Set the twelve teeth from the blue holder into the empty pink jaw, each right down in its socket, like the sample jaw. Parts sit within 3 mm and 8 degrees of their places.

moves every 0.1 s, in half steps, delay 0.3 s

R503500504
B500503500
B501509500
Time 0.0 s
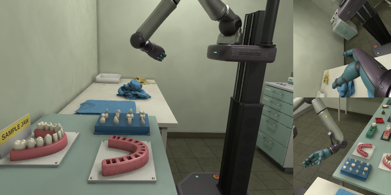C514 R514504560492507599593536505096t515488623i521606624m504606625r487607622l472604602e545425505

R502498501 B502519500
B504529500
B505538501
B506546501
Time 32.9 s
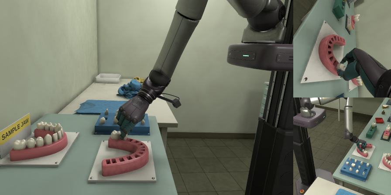C514 R484574412457589513466497406010t514529624i515563625m507545563r490542556l478542551e536452394

R503486504t500499500i500501500r500499500
R503474506t500497500i500503500r500499500
R502452522500494500500t500495500i500505500
R504438545502488501500t500489500i500512500m500499505r500500503l501498502
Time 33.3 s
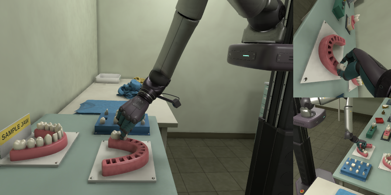C514 R484573412457589513466497406011t515529624i515564625m507545563r490543556l478542551e536451394

R505442581502482501500t501491500i500509500m500499506r500499504l500499503
R505458611502476501500t501495500m499500506r500499507l501498506e464492560
R507476633502474501500m499500506l500500504e452522570
R507488641502472501500m499500505r500500504l500500502e447538579
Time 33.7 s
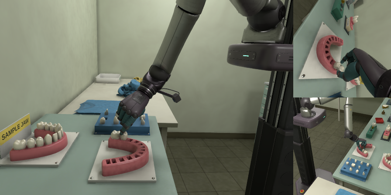C514 R484567415456589512469498405023t514521624i515573626m507544565r490541558l478541552e536445397

R508494644502472501500m500500504r500500502l500500502e446542589
R510498645502472501500m500500502r500500502e449546597
R507502646501472503500
R509506642501474503500l501500501
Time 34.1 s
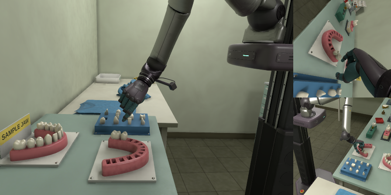C514 R485563435454589507483499402027t515518624i515576625m506544573r490541564l478540557e528449409

R508514619501478503500
R506524591502482501500
R505540555502488501500l500499501
R504554527
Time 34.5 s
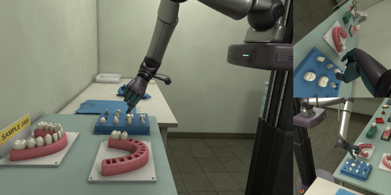C514 R485563457452588500498499400027t515518624i515576625m506544574r490541566l479540559e521456425

R503554508
R502546501
R502530501
R502516501
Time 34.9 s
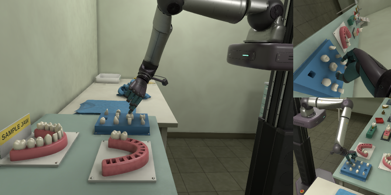C514 R486570466452588498504500400027t515518624i515576625m506544574r490541566l478539560e519464432

hold
R502502501
hold
hold
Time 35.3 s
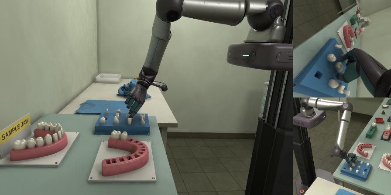C514 R486574466452588498504500400027t515518624i515576625m506544574r490541566l478539560e519467433

hold
R500502500t500504500i500495500
R500504500
Rt500504500i500495500
Rt500504500i500495500
Ri500495500
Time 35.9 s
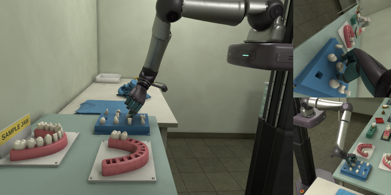C514 R486575466452588498504500400024t515520624i515573625m506544574r490541566l478539560e519467433

Rt500503500i500495500
Rt500503500i500495500
Rt499500500i500498499
R502490501t500506499i500493498m500500499r500500499l500500499
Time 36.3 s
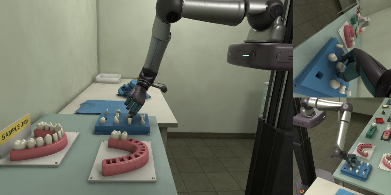C514 R486575466452588498504500400017t515524624i516568626m506544574r490541566l478539560e519467434

R502480501t501513497i502487496m500500497r500500497l501500497
R502458501t501517495i502484495e502478488
R502440496m500500497r500500497l501501497
R500426479500498500500t501517496i502484495m500500497r500500497l501501497
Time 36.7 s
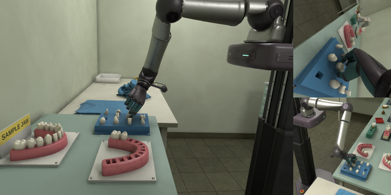C514 R486574466452588498504500400015t515525624i515566625m506544573r490540565l478539559e519466433

R498422456500494500500m500500497
R496432421500492500500m500500497r500500497l500500498
R494446391500490500500
R492464369500490500500m500500497r500501497l500500498e536454406
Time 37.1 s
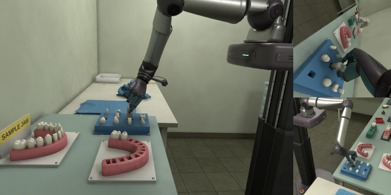C514 R485564463452588498505500400014t515526624i515565625m506544569r490540561l479540555e520459429

R490478359500490500500e540462406
R491488358500490500500m500500497r500501498l500501498e543474405
R489494357500490500500
R491496358500488500500
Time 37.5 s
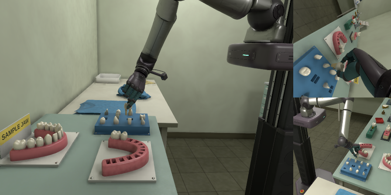C514 R484558445452588495510500401014t515526624i515565625m506544565r490541558l479540553e525451415

R491498358497488501500m500501499r499501499l500501499
R491498358497488501500
R491498358500490500500e547488436
R491498358500490500500e550490436
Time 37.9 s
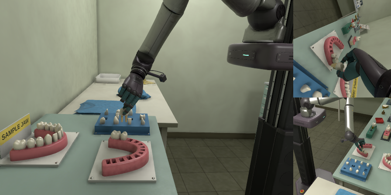C514 R482557422453588492516500401014t515526624i515565625m506544563r490542557l478541551e532447402

R491498358500490500500e548496439
R491498358499490502500e544500446
R491502362499488502500
R492508385499488502500
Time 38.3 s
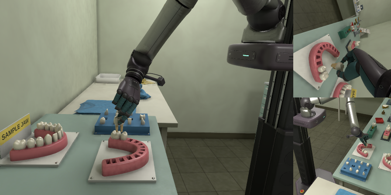C514 R480557399454588490522500402015t515526624i515565625m506545563r490542556l478541551e540445392

R495514414500490500500
R499526450500492500500
R500536478500494500500
R502538492
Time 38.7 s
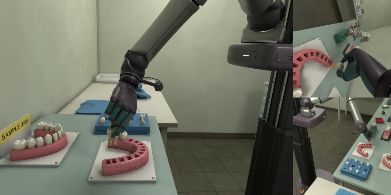C514 R479559379454588487528500404015t515526624i515565625m506545563r489542556l478541551e545446386

R502530501
R504520502
R503512504
hold
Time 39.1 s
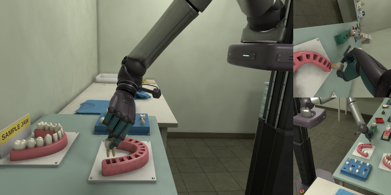C514 R479564376454588486530500405015t515526624i515565625m506545563r490542556l478541551e544451386

R501502503
hold
hold
R501504503
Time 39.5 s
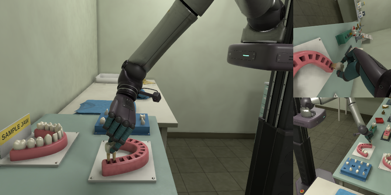C514 R479566376454588486530500405015t515526624i515565625m506545563r489542556l478541551e543452386

R503512504503498499500
R504524502
R504532502
R502534501
R501530503
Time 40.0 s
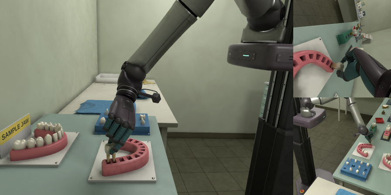C514 R479567377455588486531501405015t515526624i515565625m506545563r490542556l478541551e543454386

R502524501
R504518502
R504512502
hold
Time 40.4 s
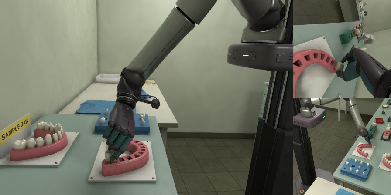C514 R479573377455588486531501405015t515526624i515565625m506545563r489542556l478541551e542458387

hold
hold
R501500503t501508498i501492498
R501496503t501500500i500499500
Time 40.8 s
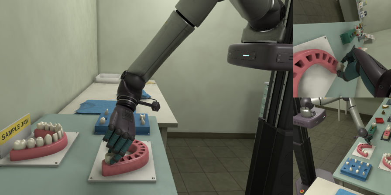C514 R479574376455588486531501405015t514525624i515566625m506545563r489542556l478541551e541459387

R501486503t500498500i500502500e505498494
R502472505t500496500i500504500
R497452519500504500500t500495500i500506500m500499503r500499502l500499501
R492436541499506502500t500496500i500506500m500500506r501497503l501497503
R481442578499510502500m500500506r500499506l501498505
R473456608499512502500m500500506r500500504
R467476627497514501500m500499505r500500503
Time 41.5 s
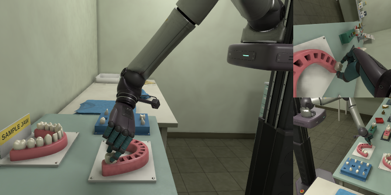C514 R479570378455588487530501405022t514521624i515571625m506544565r490541557l478541551e542455386

R464488637500514500500m500499504r500500502l500500502
R463492639499514502500m500500502r500500502e450518564
R465496640499512502500m500500501r500500502l500500502
R465498640499514502500m500500501r500500502l501500502
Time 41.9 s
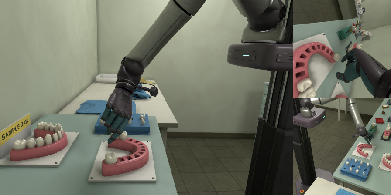C514 R473563396453588490523501403025t514519624i515574625m506543573r490540562l478539556e537452394

R465498640499514502500r500500502
R465498640499514502500l501500501
R465500640499514502500r500500501l500500501
R466502638500514500500
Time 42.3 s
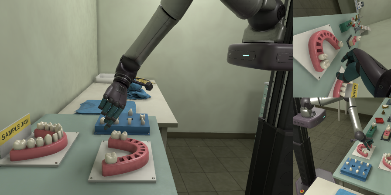C514 R468563415452587492517500401025t514519624i515574625m506543574r490540565l479539558e529454405

R466504634500514500500e466536586
R472512614499512502500
R480522586
R489540551499506502500
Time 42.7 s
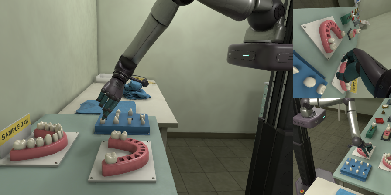C514 R462563437451587495510500400025t514519624i515574625m506543574r490540566l479539560e523458418

R496552525
R500554509
R501544503
R502530501
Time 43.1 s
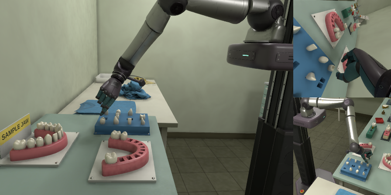C514 R458567450451587497505500400025t514519624i515574625m506543574r490540566l479539560e520465427

R502516501
hold
R502502501
hold
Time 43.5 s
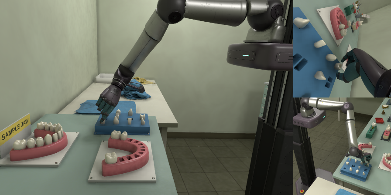C514 R458574450451587498504500400025t514519624i515574625m506543574r490540566l479539560e520469429

hold
R502502501t500505500i500495500
R502506501
hold
Rt500504500i500495500
